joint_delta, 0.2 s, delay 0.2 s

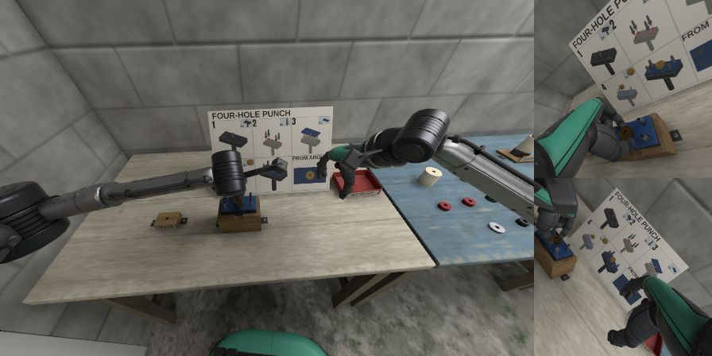R joints 57 56 -47 125 58 -76 30, 472 -132 181, 0 0 -100, 88 48 1, 65, tips 15 7 125, 24 87 126, 7 87 125, -10 40 66, -21 39 59. L joints 72 44 -77 125 36 -103 96, 452 121 119, -1 1 -100, -91 -41 0, 10, tips 19 -28 124, 15 -63 125, 7 -44 67, -10 -40 59, -22 -41 54. Torso joints 241. Base. Head 5 37. Camera 141 8 516, 71 6 -70, 8 -100 -1

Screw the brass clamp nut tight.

R500501500500500500500501t500501500i500500500m500500500r500500499l500500500 L499519502512503537463490t497477492i504523491m500499496r500499498l500499498 B500500500
